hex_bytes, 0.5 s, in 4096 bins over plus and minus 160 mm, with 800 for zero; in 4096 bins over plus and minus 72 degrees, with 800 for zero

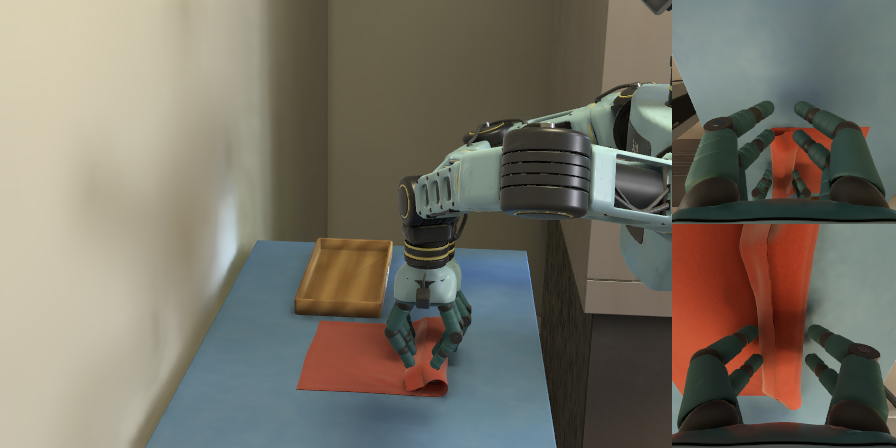R 153 715 1610, 0 100 0, 99 0 -13, 51, tips 19 -34 131, 19 33 131, -19 33 131, -19 -33 131. L 123 649 1407, 0 100 0, -99 0 13, 20, tips 18 18 131, 19 -18 131, -19 -18 131, -19 18 131. Base. Camera 754, 0 31 95, 100 0 0

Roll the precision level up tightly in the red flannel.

80580084E8008008007EF8008228008007E28008007D680280081F802800800800800800800D31800800800800800800800800800800800800800800800
